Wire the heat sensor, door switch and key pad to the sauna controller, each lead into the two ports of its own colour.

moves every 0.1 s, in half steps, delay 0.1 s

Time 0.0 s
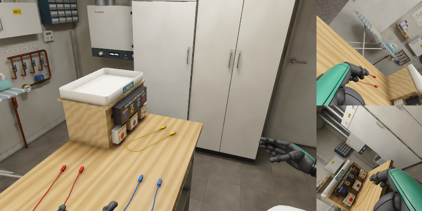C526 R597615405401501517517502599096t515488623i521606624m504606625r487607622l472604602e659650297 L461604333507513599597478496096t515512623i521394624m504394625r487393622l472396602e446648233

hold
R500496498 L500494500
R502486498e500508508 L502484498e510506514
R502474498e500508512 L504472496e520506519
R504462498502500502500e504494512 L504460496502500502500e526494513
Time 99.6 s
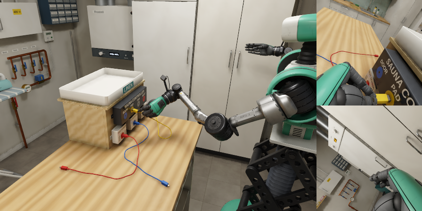C526 R653565616400500499499502600096t515488623i521606624m504606625r487607622l472604602e729620534 L478629502417550525525494597000t514461626i517454624m507456569r490459561l479460556e561617442

hold
hold
hold
L478512503
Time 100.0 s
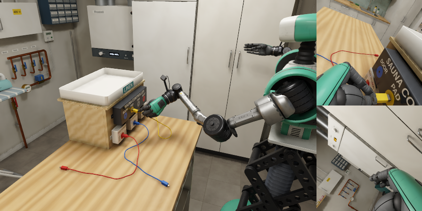C526 R652565616400501499499502600096t515488623i521606624m504606625r487607622l472604602e729620535 L478629502417551524525494597000t514461626i517453624m507456569r490459561l479460556e561617442

L478510503
L480506503
L482504506
hold
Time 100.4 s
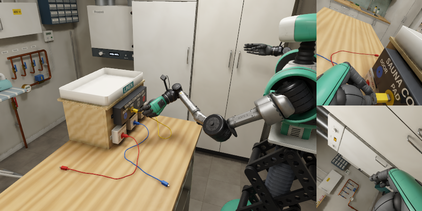C526 R652565616400501499499502600096t515488623i521606624m504606625r487607622l472604602e729620535 L478629502418551524525494597000t514460626i517452624m507456569r490459561l479460556e561617442

Lt502486496i502510496m500500499
Lt502485495i502511495l500500499
Lt502484495i502512495m500500498r500500499
Lt503482494i503513494
L480504503t503481494i503515494m500500498r499499498l500500499
Lt503480493i503516493l500499499
L478502505t503479492i503517492m500500498r500499498l500499498
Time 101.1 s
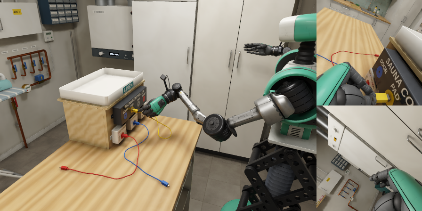C526 R652565616400501499499502600096t515488623i521606624m504606625r487607622l472604602e729620535 L478629502418551524524494597000t513459626i517452624m507456567r490458559l478460554e561617443

Lt503480492
L478502505t504479492i504518491m500499498
Lt504478491i504520490r500499499l501500499
Lt504477491i504521490r499499498
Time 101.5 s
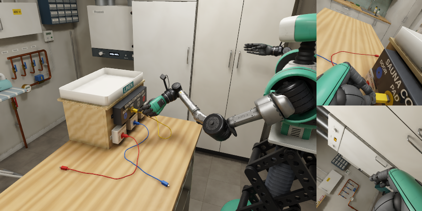C526 R652565616400501499499502600096t515488623i521606624m504606625r487607622l472604602e729620535 L478628502417551523524494597000t513459625i517451625m507456565r490458558l478459553e561617443

Lt504477491i504522490m500500499l500499499
hold
Lt504480493i504520491m500500499
Lt504485495i503514494l501500500
Lt504490497i502509496m500500502r500501502l501501501
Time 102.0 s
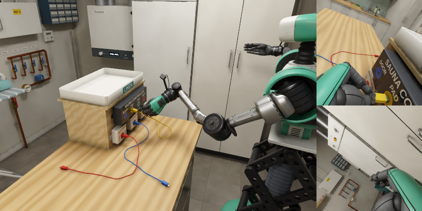C526 R652565616400501499499502600096t515488623i521606624m504606625r487607622l472604602e729620535 L478628502417551523524494597000t512458625i517451625m507455563r489457556l478458551e561616443

L480508507t504488496i502510496m500501503r500501503l501501502
L478508509t504487496i502511496m500501503
L476510511t503486496i502513495
L474510511i503514494
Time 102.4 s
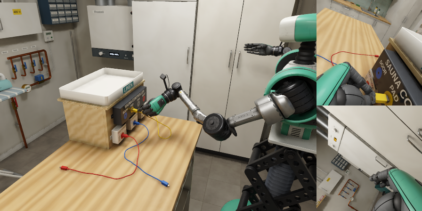C526 R652565616400501499499502600096t515488623i521606624m504606625r487607622l472604602e729620535 L478628502417551523524494597000t512458625i517450625m507456566r490458559l478459553e561616444

L474510511t504485495i503515494
Lt505484494i503516493
Lt503490496i501512495
Li502511496m500500501l500501501
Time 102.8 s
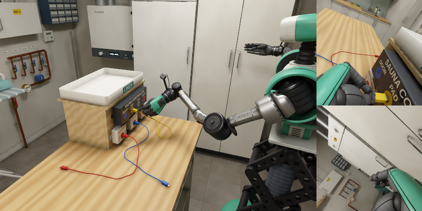C526 R652565616400501499499502600096t515488623i521606624m504606625r487607622l472604602e729620535 L478628502417551523523494597000t512457625i517450625m507456566r490458559l478459553e561616444

Lt504489496i502513495
L472512511t504487496i502514495
L472512513t505485495i503515494l501500500
Lt505484495i503515494m500500499
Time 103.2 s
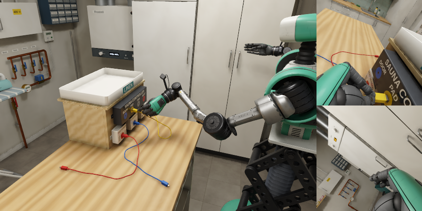C526 R652565616400501499499502600096t515488623i521606624m504606625r487607622l472604602e729620535 L478628502417551523523495597000t511459625i517451625m507456567r490458559l478460554e561616444

L472512515t505483494i503516493r500500499l501499499
L470512517t505482494i503517493m500500498
Lt506481493i504519492l500499499
L468514517t506480493i504520491m500499498r500499499l500500499
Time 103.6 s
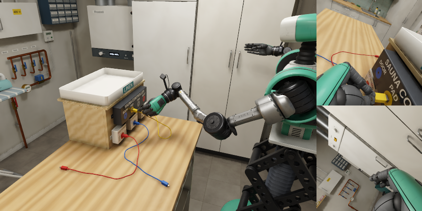C526 R653565615400501499499502600096t515488623i521606624m504606625r487607622l472604602e729620535 L478628502417551523523495597000t511458625i517450625m507456566r490458559l479459554e561616445

Lt506479492i504521490r500499498l500500499
Lt506478492i504522490l500500499
Lt506478491i504523489m500500499l500499499
L468514517r500500499l500499499
Lm500500499
L467514519
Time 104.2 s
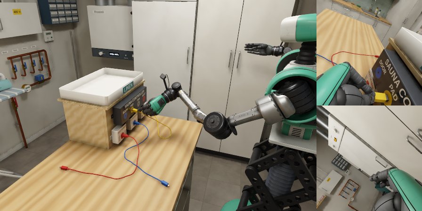C526 R653565615400501499499502600096t515488623i521606624m504606625r487607622l472604602e729620535 L478628503417551522523495597000t511456624i517449625m507455564r490457557l478458552e561616445

L467514521
L467514521m500500499r500499499
L467514521i505524489
L467514523
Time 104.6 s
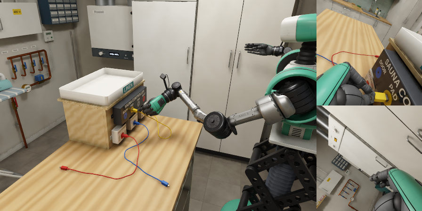C526 R653565615400501499499502600096t515488623i521606624m504606625r487607622l472604602e729620535 L478628503417551522522495597000t510456624i517449626m507455563r490457556l478458551e561615446

hold
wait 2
L465514521
L463516523
hold
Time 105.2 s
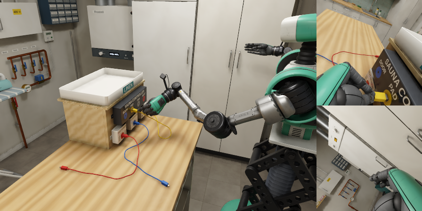C526 R653565615400501499499502600096t515488623i521606624m504606625r487607622l472604602e729620535 L478628503417551522522495597000t510455624i516448626m507455563r490457556l478458551e561615446

L461516525
L459518525
L459518527
hold
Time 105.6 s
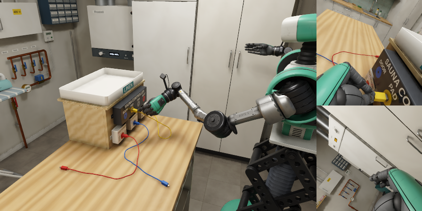C526 R653565615400500499499501600096t515488623i521606624m504606625r487607622l472604602e729620535 L478628503417551521522495597000t510455624i516448626m507455563r490457556l478458551e561615447

hold
hold
L463516521
L470512515
L476510511
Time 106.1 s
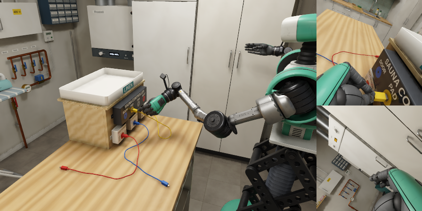C526 R653565615400501499499502600096t515488623i521606624m504606625r487607622l472604602e729620534 L478628503417551522522495597000t510455624i516448626m507455563r490457556l478458551e561615446

L480506507
L486504504
L490502502
L492502502
